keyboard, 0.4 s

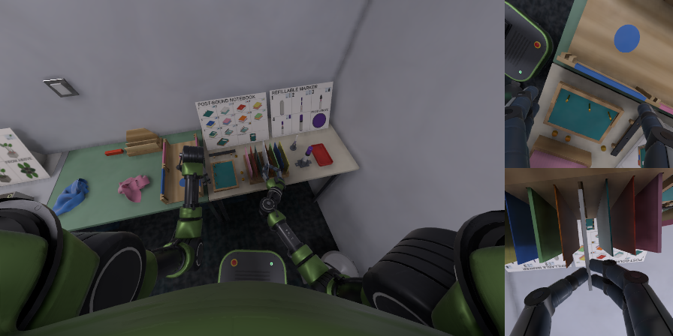R 85 739 459, -22 17 96, -97 0 -23, 0, tips 0 -8 144, 12 7 146, -12 7 146. L -265 747 438, 0 100 0, -55 0 83, 126, tips 0 75 145, 12 -74 147, -12 -74 147. Base. Head 2 58. Camera 1648, 0 85 52, 100 0 0

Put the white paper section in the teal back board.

R> a7 r80 s2 q1 j3 thumb 0 0 2
